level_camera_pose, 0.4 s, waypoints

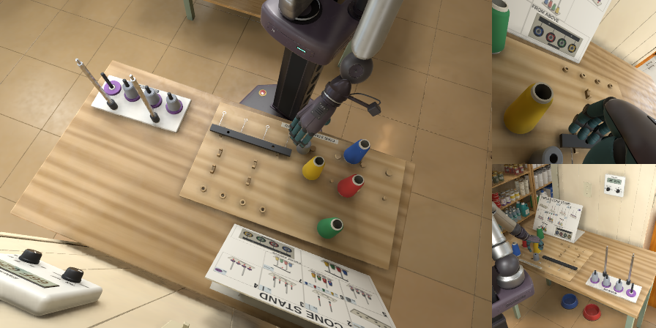R 207 767 365, -1 100 0, -73 0 -69, 51, tips 15 14 124, 21 80 125, 4 80 126, -12 80 122, -27 83 109. Base. Camera 871, 2 94 34, 100 -2 0
R552692341499600500427500431051t500500500i500500500m500500500r500500500l500500500 B500500500

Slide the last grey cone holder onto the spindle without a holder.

R552701341501600500428500431051t500499500
